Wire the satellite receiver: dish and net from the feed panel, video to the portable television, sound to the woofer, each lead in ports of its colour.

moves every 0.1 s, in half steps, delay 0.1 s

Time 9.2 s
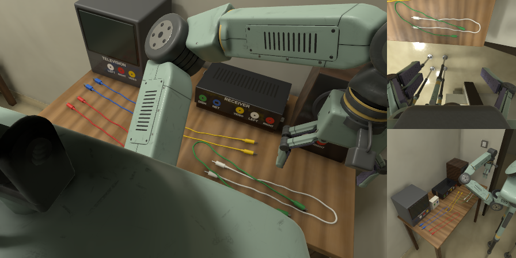C548 R559595313500600500594500465120e496572366

hold
B500501500
B500503500
B499507500
B499511500
B498514500
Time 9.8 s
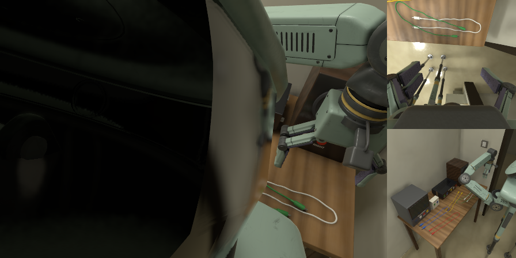C548 R558595314500600500594500465120e495572366

B498517500
B498520501
B498524501
B497527500
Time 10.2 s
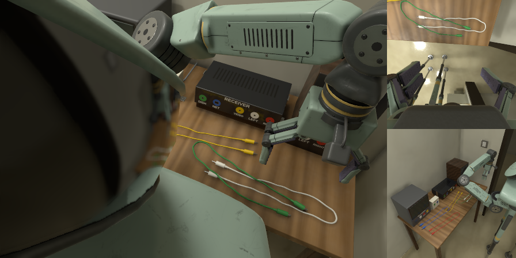C548 R551595315500600500594500465120e488572368

B496530500
B496532501
B496534501
B496537500
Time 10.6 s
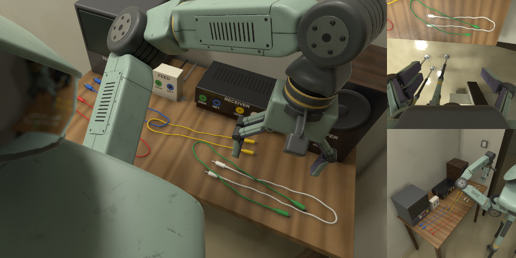C548 R539595318500600500594500465120e476572371

B496539500
B496541501
B495542501
B495543501
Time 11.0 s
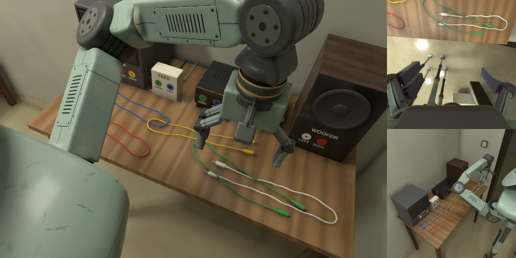C548 R523595322500600500594500466120e460572375

B495544500
B495546500
B495547501
B495547501
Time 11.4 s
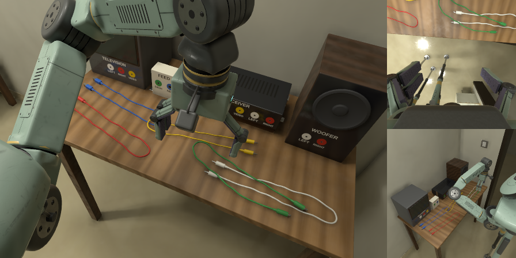C548 R505595327500600500594500466120e442572379

B494547501
B494547501
B495545501
B495545500
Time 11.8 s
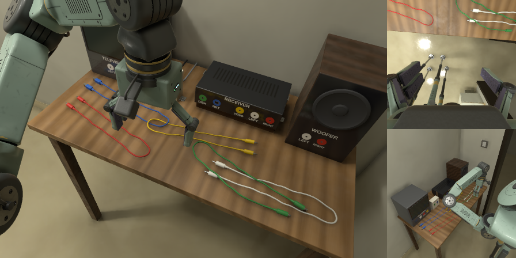C548 R485595332500600500594500466120e422572384

B495545500
B495543501
B496541501
B496540501
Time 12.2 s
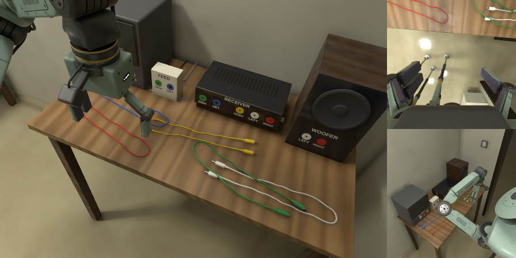C548 R466595336500600500594500466120e403572388

B496538500
B496536500
B496534500
B496531501
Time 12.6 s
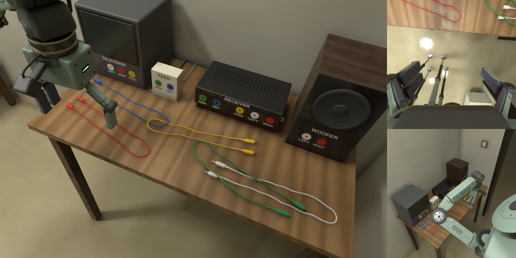C548 R451595340500600500594500466120e387572392

B497527501
B497525501
B498522500
B498518500
